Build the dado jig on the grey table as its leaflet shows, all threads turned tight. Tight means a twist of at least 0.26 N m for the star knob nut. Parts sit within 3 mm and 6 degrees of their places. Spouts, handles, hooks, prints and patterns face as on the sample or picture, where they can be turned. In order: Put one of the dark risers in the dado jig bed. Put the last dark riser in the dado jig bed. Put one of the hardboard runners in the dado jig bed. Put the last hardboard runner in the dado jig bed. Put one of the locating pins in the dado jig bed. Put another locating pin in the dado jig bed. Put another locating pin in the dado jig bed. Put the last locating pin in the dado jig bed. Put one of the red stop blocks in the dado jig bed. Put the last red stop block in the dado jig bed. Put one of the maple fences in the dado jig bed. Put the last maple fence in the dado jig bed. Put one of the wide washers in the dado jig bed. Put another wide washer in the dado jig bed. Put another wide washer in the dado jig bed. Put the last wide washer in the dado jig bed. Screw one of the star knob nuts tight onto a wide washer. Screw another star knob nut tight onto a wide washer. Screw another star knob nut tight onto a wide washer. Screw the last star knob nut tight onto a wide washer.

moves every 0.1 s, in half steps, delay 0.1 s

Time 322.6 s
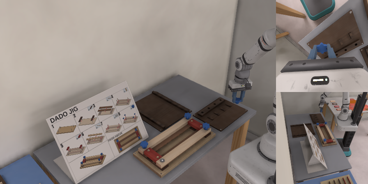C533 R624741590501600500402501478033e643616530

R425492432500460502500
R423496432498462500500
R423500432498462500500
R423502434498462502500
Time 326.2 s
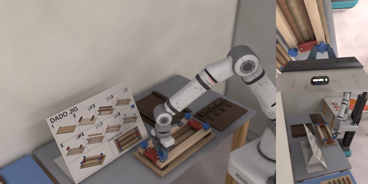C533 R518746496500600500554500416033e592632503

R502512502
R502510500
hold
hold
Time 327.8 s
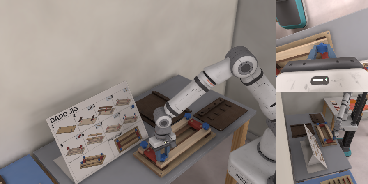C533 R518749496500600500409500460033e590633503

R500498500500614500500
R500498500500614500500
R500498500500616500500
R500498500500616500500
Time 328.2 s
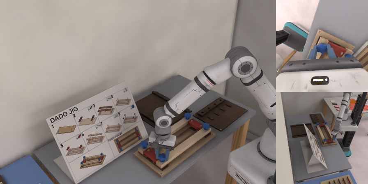C533 R518749496500600500405500531033e590633503

R500498500500612500500
R500498500500596500500
R500498500500574500500
R500498500500542500500
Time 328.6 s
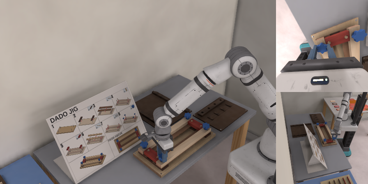C533 R518749496500600500461500592033e590633503

R500498500500516500500
hold
hold
R502498500500498500511
R502498500500490500500
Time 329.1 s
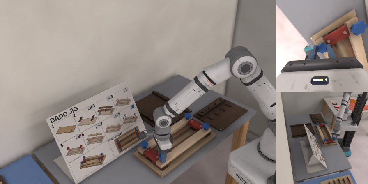C533 R518749496500600500473500596033e590633503

R502498500500462500500
R502498500500430500500
R502500500500406500500
R500500500500394500500
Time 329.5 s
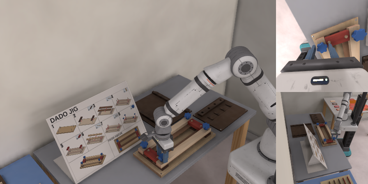C533 R518749496500600500455500589044e590633503

R500500500500388500500
R500500500500386500500
R500500500500386500500
R500500500500386500500
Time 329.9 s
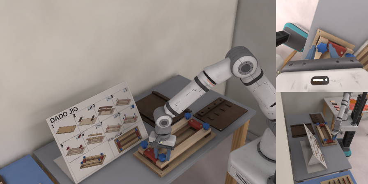C533 R518749496500600500402500522044e590633503

R500500500500386500500
R500500500500386500500
R500498500500386500500
R500498502500386500500
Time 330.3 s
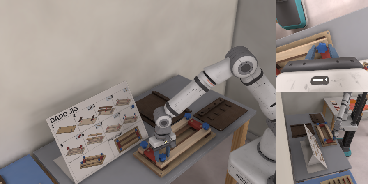C533 R518749496500600500418500443044e590633503

R500500502500386500500
R500500500500386500500
R500500498500386500500
R500500500502386500500
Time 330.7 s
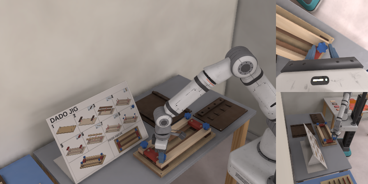C533 R518749496500600500488500401044e590633503

R500500500502386500500
R500500500500384500500
R500500500500386500500
R500500500500386500500
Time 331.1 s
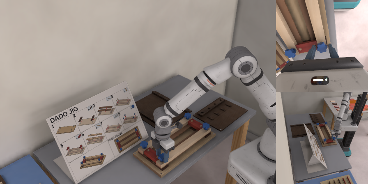C533 R518749496500600500566500425044e590633503

R502498500500386500500
R500498500500386500500
R500500500500386500500
R500500500500388500500
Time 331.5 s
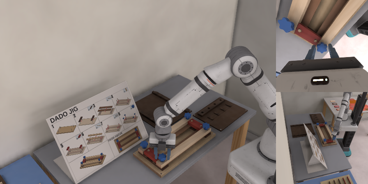C533 R518749496500600500600500498044e590633503

R500500500500398500500
R500500500500414500500
R500500500500448500500
R500500500500480500500
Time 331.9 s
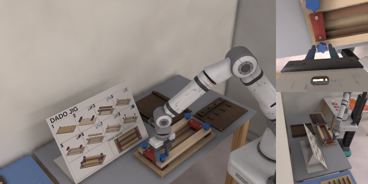C533 R518749496500600500575500566044e590633503

hold
hold
R500500500500502500487
R502498500500510500500
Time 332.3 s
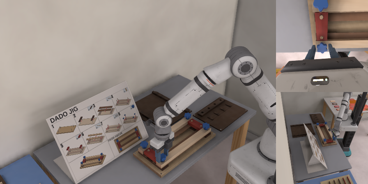C533 R518749496500600500569500572044e590633503

R502498500500538500500
R500500500500570500500
R500500500500594500500
R500500500500608500500
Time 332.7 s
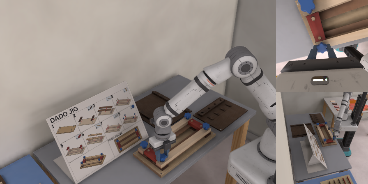C533 R518749496500600500586500551034e590633503

R500500500500614500500
R500500500500614500500
R500500500500614500500
R500500500500614500500
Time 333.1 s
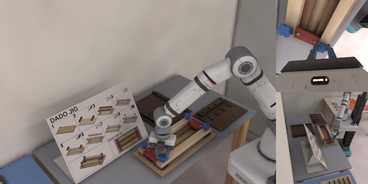C533 R518749496500600500593500464034e590633503

R500500500500614500500
R500500500500614500500
R500500500500614500500
R500500500500614500500
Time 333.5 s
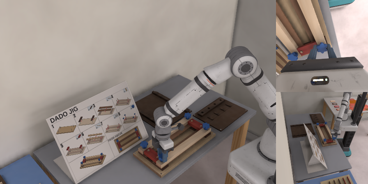C533 R518749496500600500545500411034e590633503

R500500500500614500500
R500500500500614500500
R500500500500616500500
R500500500500616500500
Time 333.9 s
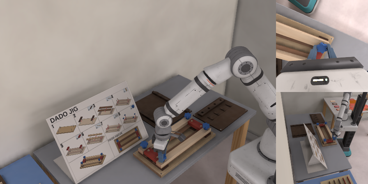C533 R518749496500600500455500411034e590633503

R500500500500614500500
R500500500500614500500
R500500500500614500500
R500500500500614500500
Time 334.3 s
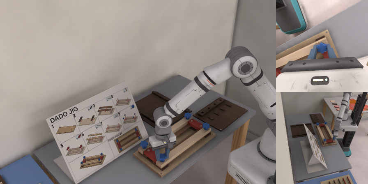C533 R518749496500600500403500474034e590633503

R500500500500614500500
R500500500500614500500
R502500500500614500500
R502500500500612500500
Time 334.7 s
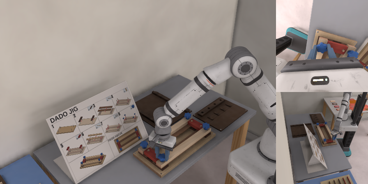C533 R518749496500600500416500554034e590633503

R502500500500604500500
R502500500500588500500
R502500500500554500500
hold
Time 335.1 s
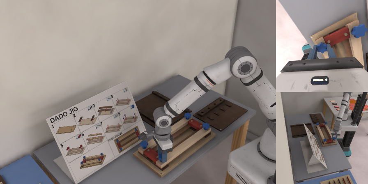C533 R518749496500600500469500595034e590633503

hold
hold
R502500500500498500510
R502500500500490500500
R502500500500460500500
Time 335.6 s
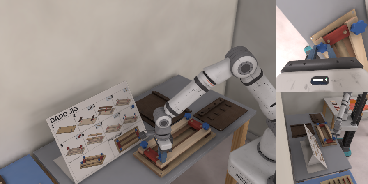C533 R518749496500600500473500596034e590633503

R502500500500430500500
R500498500500406500500
R500498500500392500500
R500500500500386500500
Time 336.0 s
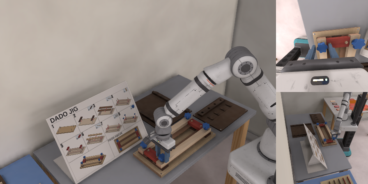C533 R518749496500600500427500568044e590633503

R500500500500386500500
R500500500500386500500
R500498500500386500500
R500500500500386500500
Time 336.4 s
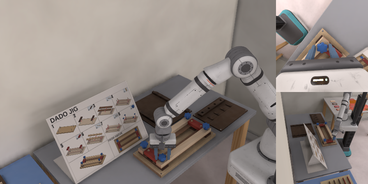C533 R518749496500600500400500491044e590633503

R500500500500386500500
R500500500500386500500
R500498500500386500500
R500500500500386500500
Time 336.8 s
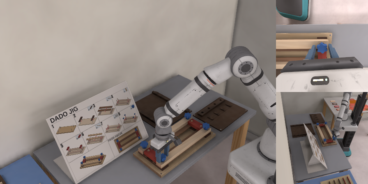C533 R518749496500600500440500420044e590633503

R500500500500386498500
R500500502500386498500
R500500500500386500500
R500500500500386500500
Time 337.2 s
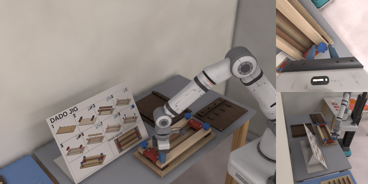C533 R518749496501600500518500402044e590633503

R500500500500386500500
R500500500500386500500
R500500500500386500500
R500498500500386500500
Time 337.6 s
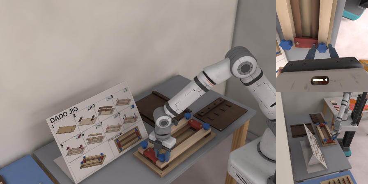C533 R518749496501600500585500448044e590633503

R500500500500386500500
R500500500500386500500
R500500500500386500500
R500500500500396500500
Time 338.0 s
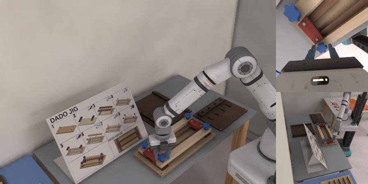C533 R518749496501600501596499528044e590633503

R500500500500414500500
R500500500500448500500
hold
hold
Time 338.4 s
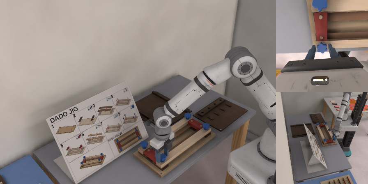C533 R518749496501600501571499571044e590634503

hold
R500498500500502500487
R502498500500508500500
R500500500500538500500
R500500500500570500500
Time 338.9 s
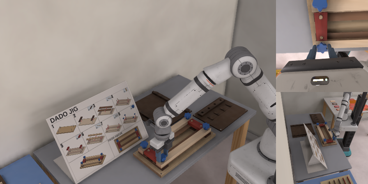C533 R518749496501600501571499570035e590633503

R500500500500594500500
R500500500500606502500
R500500500500612502500
R500500500500614500500
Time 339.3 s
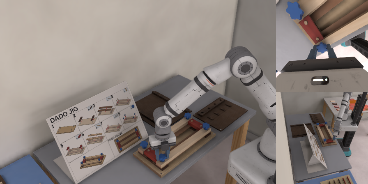C533 R518749496501600500599499515034e590633503

R500500500500616500500
R500500500500616500500
R500500500500614500500
R500500500500614500500
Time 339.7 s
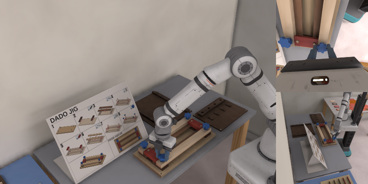C533 R518749496501600500577500436034e590633503

R500500500500614500500
R500500500502614500500
R500500500502614500500
R500500502500614500500
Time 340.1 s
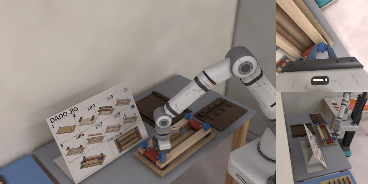C533 R518749496500600500505500400034e590633503

R500500502500614500500
R500500502502614500500
R500500502502614500500
R500500502500614500500
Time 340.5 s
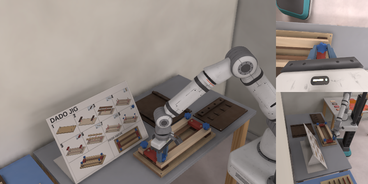C533 R518749496500600500429500429034e590633503

R500500502500614500500
R500500502500614500500
R502500502500614500500
R502500502500616500500
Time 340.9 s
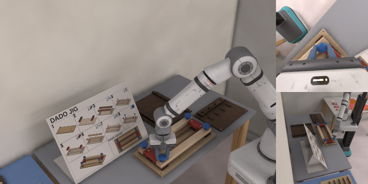C533 R518749496500600500400500505034e590633503

R502500502500616500500
R502500500500612500500
R502500500500602500500
R502500500500586500500
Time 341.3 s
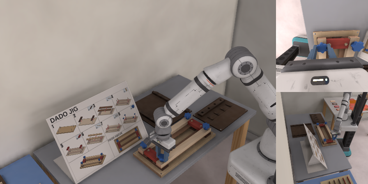C533 R518749496500600500436500577034e590633503

R502500500500552500500
hold
hold
R502500500500500500500
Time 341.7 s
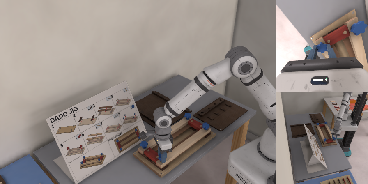C533 R518750496500600500472500596034e590633503

hold
R502500500500500500510
R502500500500498500500
R502500500500490500500
R500500500500458500500
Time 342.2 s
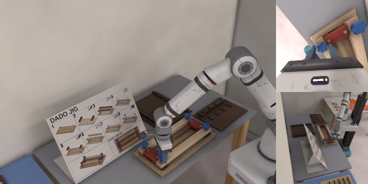C533 R518750496500600501472499596044e590633503

R500500500500426500500
R500500500500402500500
R500500500500392500500
R500500500500386500500
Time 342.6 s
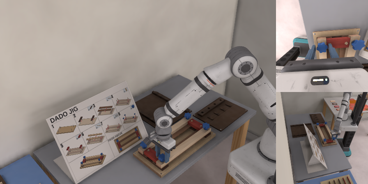C533 R518750496500600500425500566044e590633503

R500500500500386498500
R500498500500386498500
R500500500500386500500
R500500500500386500500
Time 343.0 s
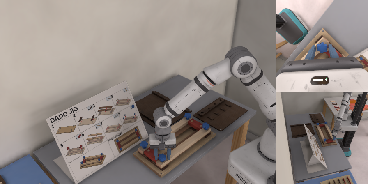C533 R518750496501600500401501488044e590633503

R500500500500386500500
R500500500500386500500
R500500502500386500500
R500498502500386500500
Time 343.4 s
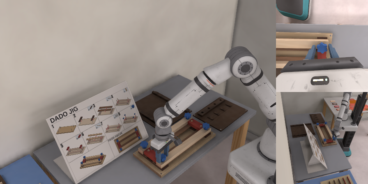C533 R518750496500600500442500419044e590633503

R500500500500386500500
R500500500500386500500
R500500500500386500500
R500498500500386500500
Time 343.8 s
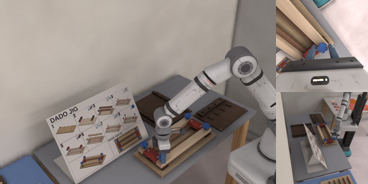C533 R518750496500600500511500401044e590633503

R500500500500386500500
R500500500502386500500
R500500500502386500500
R500500498500386500500
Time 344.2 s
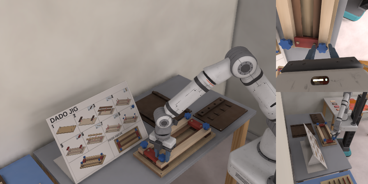C533 R518750496500600501587500450044e590633503

R500500500500386500500
R500500500500386500500
R500498500500386500500
R500498500500394500500
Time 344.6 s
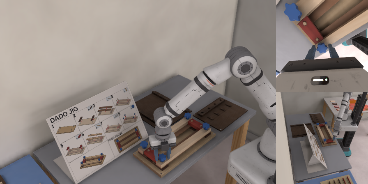C533 R518750496500600500595500531044e590633503

R500500500500408500500
R500500500500444500500
hold
hold
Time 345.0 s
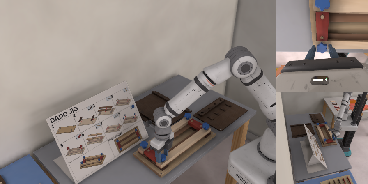C533 R518750496500600500566500575044e590633503

R500500500500500500500
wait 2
R502500500500502500487
R502500500500510500500
R500500500500540500500
R500500500500574500500
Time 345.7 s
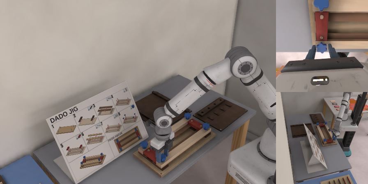C533 R518750496500600500570500571038e590633503

R500500500500598500500
R500500500500610500500
R500500500500614500500
R500500500500614500500
